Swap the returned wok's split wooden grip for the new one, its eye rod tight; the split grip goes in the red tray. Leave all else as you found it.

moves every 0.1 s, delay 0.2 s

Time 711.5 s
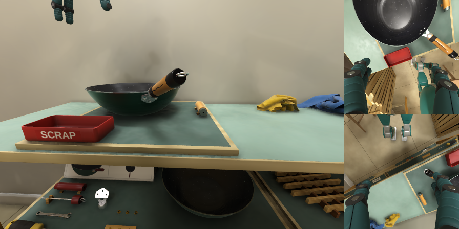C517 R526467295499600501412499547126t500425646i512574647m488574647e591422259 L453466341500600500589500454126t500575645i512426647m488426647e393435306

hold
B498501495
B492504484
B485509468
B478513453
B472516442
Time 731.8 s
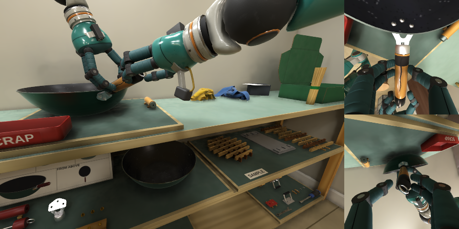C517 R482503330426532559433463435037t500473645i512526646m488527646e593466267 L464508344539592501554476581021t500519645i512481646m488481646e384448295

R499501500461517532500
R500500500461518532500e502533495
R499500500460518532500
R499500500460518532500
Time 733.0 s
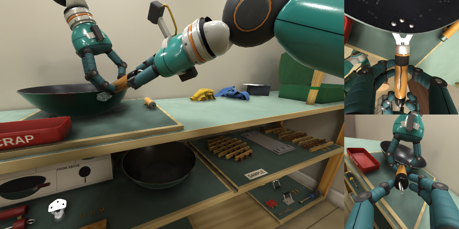C517 R482503331425532558554477581027t500478646i512521646m488522646e583514257 L464509344539592501554476581021t500519645i512481646m488481646e384448295

R499499501464516528500i500496500m500496500
R500499500473512521500i500496500m500496500
R500500500495502503500i500496500m500496500e499501499
R499501500518492486500i500495500m500501500
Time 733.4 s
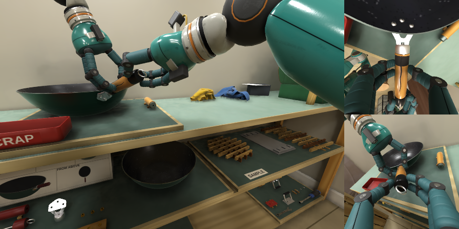C517 R483502331425531558566547559024t500476646i512517646m488518646e571524253 L464509344539592501554476581021t500519645i512481646m488481646e384448295

R500501500533486475500t500508497i500495498m500496498e526478510
R500501499539483470500t500524490i500485493m500485494
R500501500541482468500t500530486i500480490m500479491
R502502500541482468500t500531484i500476488m500478490e526464511
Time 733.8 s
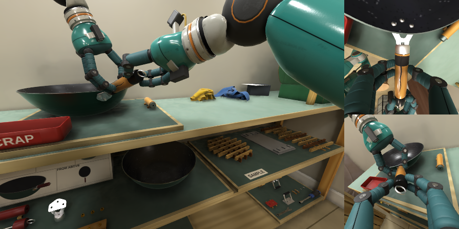C517 R482503331425531559566521573022t500476646i512515647m488517646e577519255 L464509344539592501554476581021t500519645i512481646m488481646e384448295

R503502500541482468500t500533482i500474487m500475488
R503502500541482467500t500535480i500471485m500473487
R503502500540482467500e516459509
R503502500540483467500
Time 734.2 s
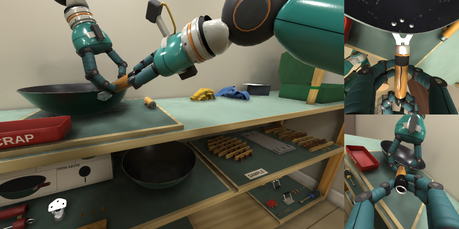C517 R482502331425531559537445575018t500480645i512515646m488515645e588505260 L464509344539592501554476581021t500519645i512481646m488481646e384448295

R503502500541483467500e511458508
R503502499540482467500
R503501500540482467500
R504501500540482467500
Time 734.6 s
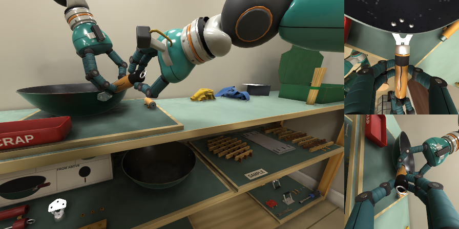C517 R481503330425530559477405520018t500480644i512515646m488515645e594484265 L464509344539592501554476581021t500519645i512481646m488481646e384449295

R504501500540483466500
R504501500540483466500
R504501500541483467500
R504500500541483467500
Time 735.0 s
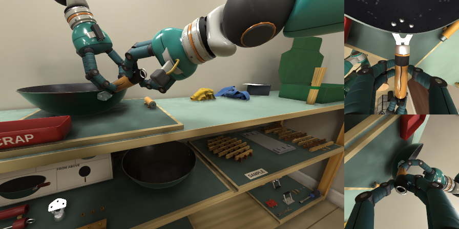C517 R481503330425531558442428463018t500480644i512515646m488515645e594473267 L464509344539592501554476581021t500519645i512481646m488481646e384448295

R504500500540484466500
R504500500541484466500
R504500499541483467500e490469501
R504500499541483467500e490469500
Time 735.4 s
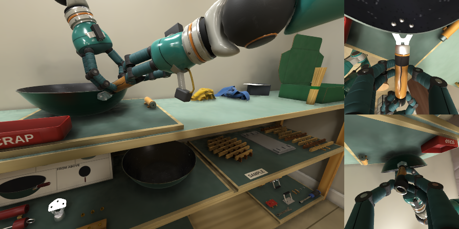C517 R481503330425531558438497422018t500480644i512515646m488515645e591462268 L464509344539592501554476581021t500519645i512481646m488481646e384448295

R504499500541483467500
R504499499541484467500
R503499499541484467500
R503499499541483467500
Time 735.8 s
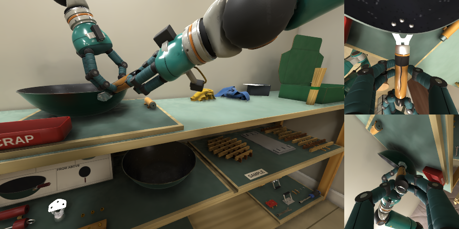C518 R481504329425531558476568431018t500480644i512515646m488515645e586451268 L464509344540592501554476581021t500519645i512481646m488481646e384448295

R503499499541483467500
R503498499540484467500t500527487i500477489m500479491e472468497
R503498499536485471500t500510497i500492497m500492498
R503498499530487476500t500499500i500501500m500501500e475477496
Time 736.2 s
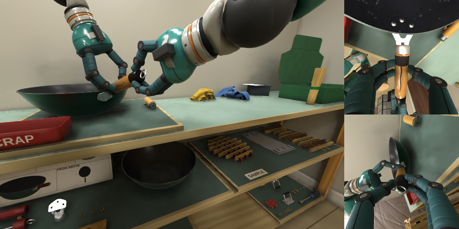C517 R480504329425532558529595486018t500480644i512515646m488515645e578439268 L464509344540592501554476581021t500519645i512481646m488481646e384448295

R503498499518493486500t500498500i500502500m500502500
R501498499507498495500t500498499i500503499m500503499
Rt500497499i500504499m500503499
R500500500t500494500i500509500m500508500
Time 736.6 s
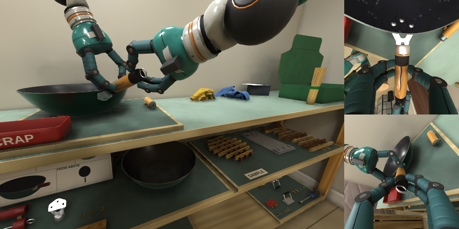C517 R481504329425532558557576532023t500477645i512517647m488517646e568429267 L464509344539592501554476581021t500519645i512481646m488481646e384448295

Rm500508501
R500500500498501502500t500499501m500506501
R500501500487505510500
R499501500476510519500
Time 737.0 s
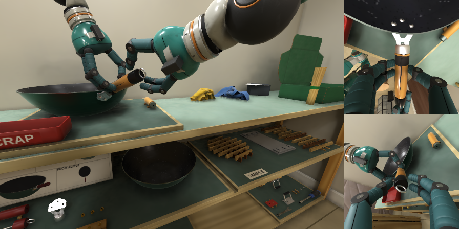C517 R481503329425531559557575532036t500471645i512524646m488525646e568429267 L464509344539592501554476581021t500519645i512481646m488481646e384448295

R500501501467514527500i500501500
R500501501462517531500
R500501501460518532500
R500501500460517533500e519526501
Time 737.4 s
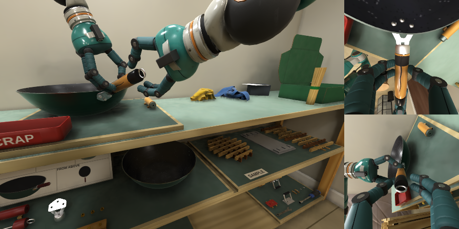C517 R481503329426532559532594490036t500473645i512526646m488527647e579439268 L464509344539592501554476581021t500519645i512481646m488481646e384448295

R500501500460517533500
R500501500460517533500
R500501500460517533500
R500501501460518532500
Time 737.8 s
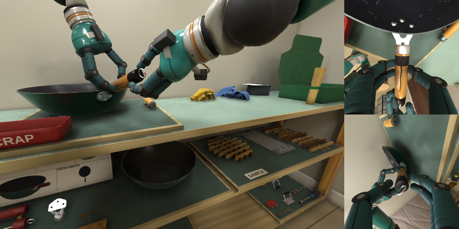C517 R481503329426532559478572434036t500473645i512526646m488527647e587450268 L464509344539592501554476581021t500519645i512481646m488481646e384448295

R500500501460518532500
R499500500460517532500
R500501500460517532500
R500500501460518532500
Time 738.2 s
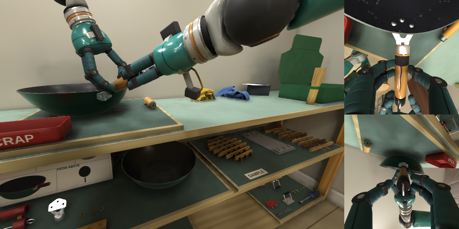C517 R482503330426532559438502421036t500473645i512526646m488527647e592461268 L464509344539592501554476581021t500519645i512481646m488481646e384448295

R500500501460518533500
R499501500460518533500
R499501500460517532500e502529496
R499500500460517532500
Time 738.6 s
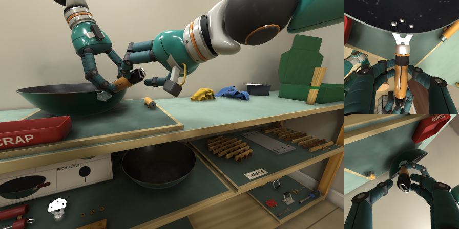C517 R482503330426532559437438453036t500473645i512526646m488527647e594470267 L464509344539592501554476581021t500519645i512481646m488481646e384448295

R500500501460518532500
R500501500460518532500
R499500500460518532500e493537493
R498500500460517531500t500504500i500496500m500496500
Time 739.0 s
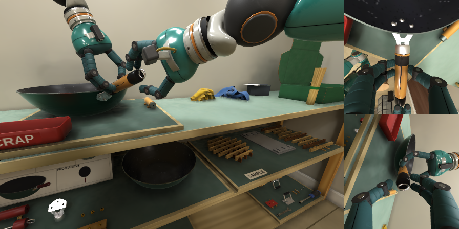C517 R482503330426532559480405526036t500473645i512526646m488527647e593490263 L464509344539592501554476581021t500519645i512481646m488481646e384448295

R498500500460517531500t500505500m500495500
R499500500460518532500t500505500i500496500m500495500
R499500501460518532500t500505500i500496500m500495500
R499499501460518532500t500501500i500496500m500495500e478534490
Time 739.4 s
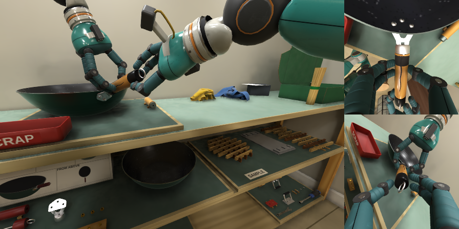C517 R482503330425532558533442574029t500477645i512523646m488523647e588506260 L464509344539592501554476581021t500519645i512481646m488481646e384448295

R499499501460518531500t500499500i500496500m500495500
R499498501460518531500i500496500m500495500
R499499501464516528500i500496500m500495500
R499500500473512521500i500496501m500499500
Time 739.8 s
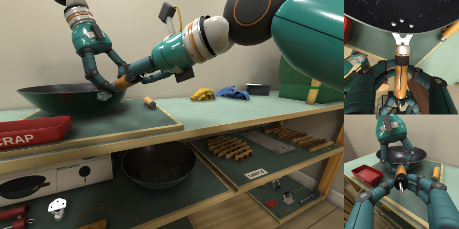C517 R482502331425532558563506577025t500477646i512519646m488518647e580517256 L464509344539592501554476581021t500519645i512481646m488481646e384448295

R500500500495503504500i500496500 Lt500465482i500531483
R500500500519493486500i500495500e516487506
R500500500533486474500t500509497i500494497m500492497
R501501499539483469500t500524490i500483492m500481492
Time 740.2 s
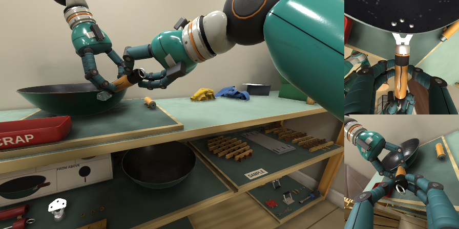C517 R483502331425532559566549557023t500476646i512516647m488517647e572524253 L464509344539592501554476581021t500519645i512481646m488481646e384448295

R501502499540482468500t500530486i500479490m500477490
R502502500540482468500t500531484i500477489m500476489e527464511
R502502500541482468500t500534482i500474487m500473487
R503502500541482467500t500536479i500472485m500471485
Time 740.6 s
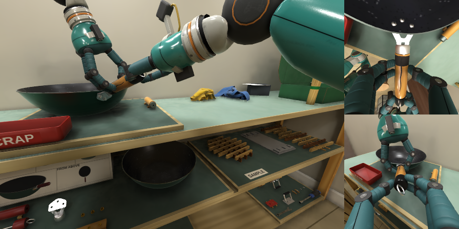C517 R482502331426531559556481580019t500479645i512514646m488515646e583513258 L464509344539592501553476581021t500519645i512481646m488481646e384448295

R503502499540482467500
R503502500540482467500e515456509
R504502500540482467500
R504502500540482467500
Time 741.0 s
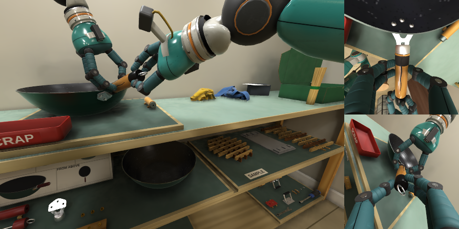C517 R482502331426531559511419557018t500480645i512514646m488515646e591497262 L464509344540592501553476581021t500520645i512481646m488482646e384448295

R504501500540482466500
R504501500541483466500
R504501500541483467500
R504501500540483466500
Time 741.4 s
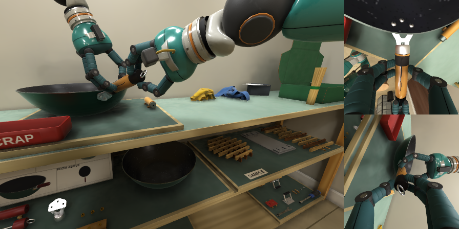C517 R481502330425531559454412487018t500480645i512514646m488515646e594478266 L464509344540592501553476581021t500520645i512481646m488482646e384448295

R505501500540483466500e497462503
R505500500540483466500
R504500500541484466500
R504500500541484467500
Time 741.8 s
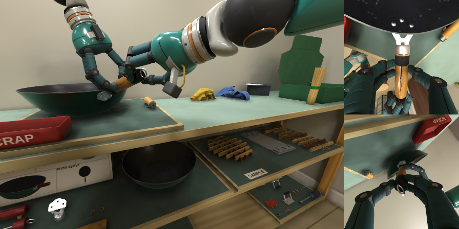C517 R481503330425531558435459437018t500480645i512514646m488515646e593467267 L464509344540592501553476581021t500520645i512481646m488482646e384448295

R504500500541483467500
R504499500541483466500
R504499500541484466500
R504499499541484467500
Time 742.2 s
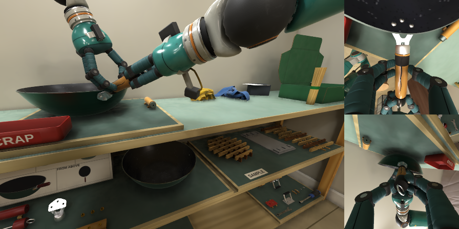C517 R481503329424531558458545421018t500479645i512514646m488515646e588454268 L464509344540592501553476581021t500520645i512481646m488482646e384448295

R503498499541483467500e484470499
R503498499541483467500
R503498499541483467500e476468498
R503498499541483468500t500528486i500478489m500477489
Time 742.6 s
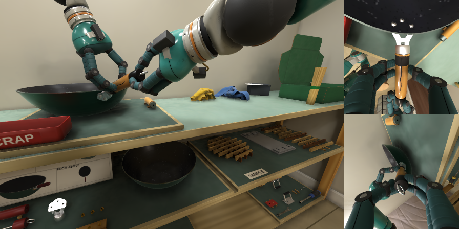C518 R481503329425532558510592462018t500479645i512514646m488515646e581442268 L464509344540592501553476581021t500520645i512481646m488482646e384448295

R503498499537485471500t500510496i500492497m500492497
R503498499530488476500t500499500i500501500m500501500e475475496
R502498499518493486500t500498500i500502500m500502500
R502498499t500498500i500503500m500503500
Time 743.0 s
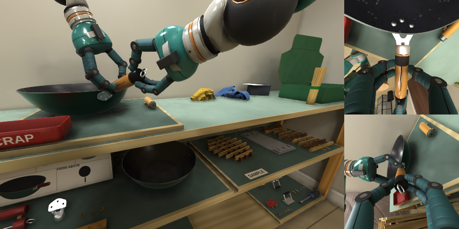C517 R481504329425532558552582522020t500478645i512515647m488515646e570431267 L464509344540592501553476581021t500520645i512481646m488482646e384448295

Rt500497500i500504500m500503500
Rt500493500i500509500m500509500
Rt500495500i500508500
Rt500499500i500506500m500506500
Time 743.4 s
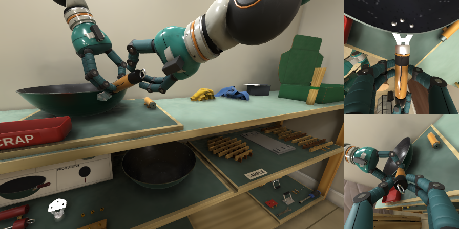C517 R482503329425531559557575533027t500475645i512519647m488520647e569430267 L464509344539592501553476581021t500519645i512481646m488482646e384448295

Rm500502500
R498500499
Ri500501500
hold
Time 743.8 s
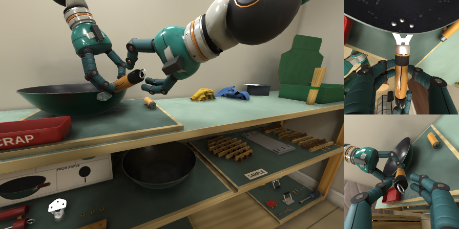C517 R481503329425531559557575533037t500472645i512525647m488526647e569430267 L464509344539592501553476581021t500519645i512481646m488482646e384448295

hold
R500501501488505510500
R500501501475511520500
R501501500466515527500
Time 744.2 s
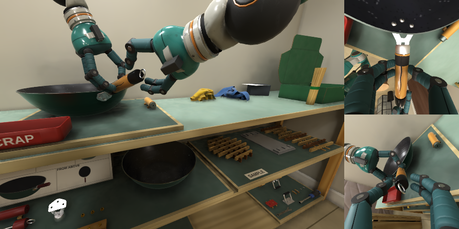C517 R481503328425531559556577530037t500472645i512526647m488526647e571431267 L464509344539592501553476581021t500519645i512481646m488482646e384448295

R500501500462516531500
R500501500460517533500e524526501
R500501500460517533500
R500501500460517532500
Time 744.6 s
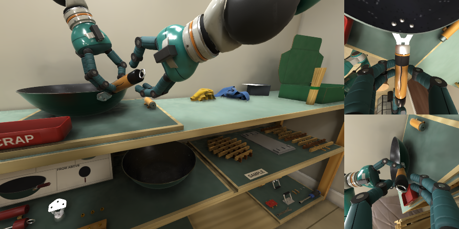C517 R481503329426532559519595473037t500472645i512526647m488526647e581442268 L464509344539592501553476581021t500519645i512481646m488482646e384448295

R501501501460518532500
R500500501460518533500
R499501500460517533500
R500501500460517532500
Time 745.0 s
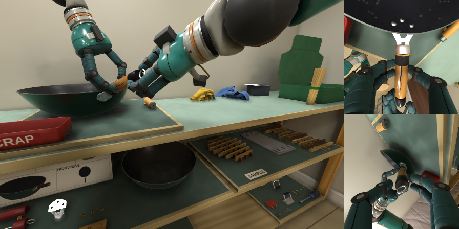C517 R481503329426532559472565429037t500472645i512526647m488526647e587450268 L464509344539592501553476581021t500519645i512481646m488482646e384448295

R500500500460518532500
R499500500460518532500
R499501500460517532500
R500501501460517532500e506526497
